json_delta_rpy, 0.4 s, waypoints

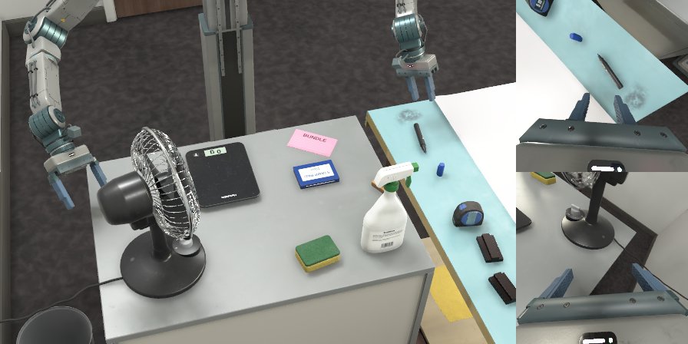R 597 -501 946, 73 31 -61, 59 -73 34, 110. L 435 465 927, 37 22 -90, -73 -53 -43, 45. Camera 1860 -354 2239, -68 16 -71, 24 97 -2

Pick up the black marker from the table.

{"right": {"position": {"x": 0.0, "y": 0.0, "z": -0.1}}, "left": {"position": {"x": 10.8, "y": -3.0, "z": -33.6}, "rotation": {"roll": -19.4, "pitch": 0.3, "yaw": 22.5}}}
